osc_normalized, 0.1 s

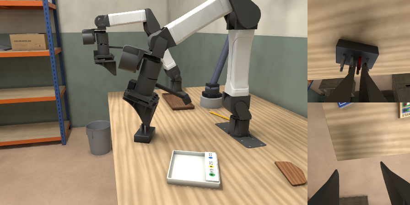R 399 -298 127, -2 -3 -100, 0 100 -3, 75. L 359 253 55, 28 -17 -94, 49 87 -1, 12. Camera 523 940 342, -25 -92 -30, -96 26 -1

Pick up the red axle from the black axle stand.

[0.000, 0.000, 0.000, 0.000, 0.000, 0.000, -1.00, 0.003, 0.000, -0.009, 0.000, 0.000, 0.000, 0.68]
